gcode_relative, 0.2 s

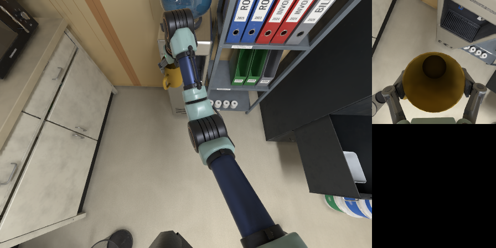R 572 -353 1030, 33 -13 -94, -38 -93 0, 87. Base. Head -50 69. Camera 235 -43 1493, 23 -28 -93, -77 -64 0

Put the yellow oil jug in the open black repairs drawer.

G91 G1 X0.0 Y0.0 Z0.0 A0.0 B0.0 C0.0 S77.7
M100 (base) -28.9 -10.4 -1.2
